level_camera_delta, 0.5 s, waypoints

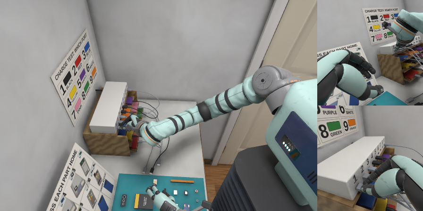R -156 674 541, -78 62 7, 5 -5 100, 0, tips 12 34 104, 14 44 105, 5 36 61. L 4 667 264, -16 69 70, 84 47 -26, 26, tips 13 -20 104, 18 -58 105, 4 -58 105. Base. Camera 875, 0 71 70, 100 0 0

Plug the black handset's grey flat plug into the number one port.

R501499500500500500508t501491500i498510500m500500501 L500500500500500500501t500500500i500500500m500500500 B500500500
